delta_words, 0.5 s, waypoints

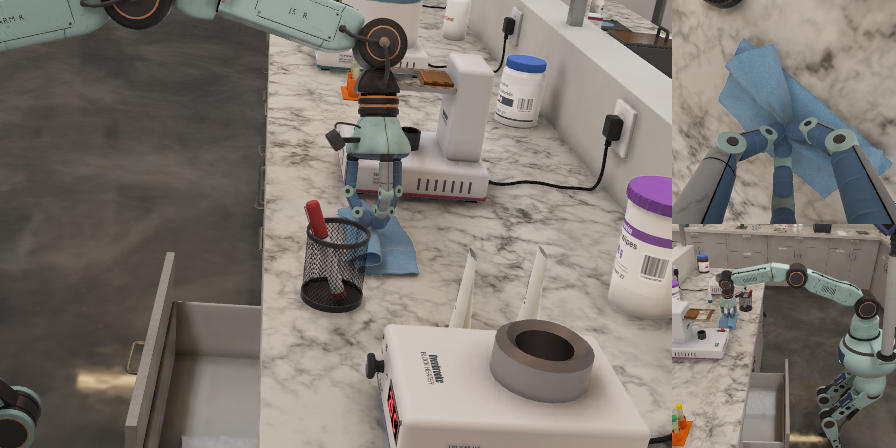R 117 546 1247, 9 94 -32, -22 34 91, 0, tips 0 -7 147, 10 4 146, -5 2 147. Camera 1488, 4 41 91, 99 -10 0

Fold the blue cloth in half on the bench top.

R right 0 tipaway 0 open 32t500481499i514510500m482512499
